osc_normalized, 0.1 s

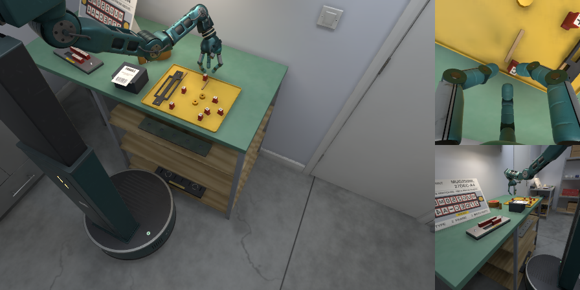R 560 -234 981, -14 0 -99, 1 100 0, 29, tips 0 -23 152, 20 11 153, -19 11 152. Base. Camera -354 -683 1836, 52 21 -82, 44 -90 5

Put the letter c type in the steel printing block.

[0.001, 0.019, -0.061, 0.000, 0.000, 0.000, 0.61, 0.000, 0.000, 0.000, 0.000, 0.000, 0.000, 0.000, 0.000, 0.000, 0.000, 0.000, 0.000]
